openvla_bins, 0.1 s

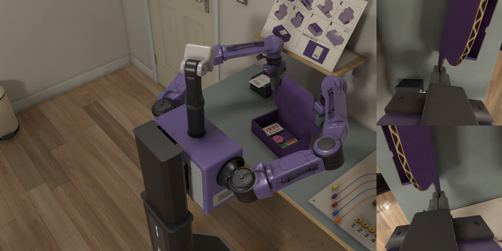R 548 -14 1743, -3 65 76, 88 -35 33, 6. L 405 -179 1945, 15 84 53, -87 36 -33, 6. Base. Camera 2125, -6 -75 -65

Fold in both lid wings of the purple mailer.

125 129 127 129 141 139 0 125 130 127 127 115 117 0 128 128 128
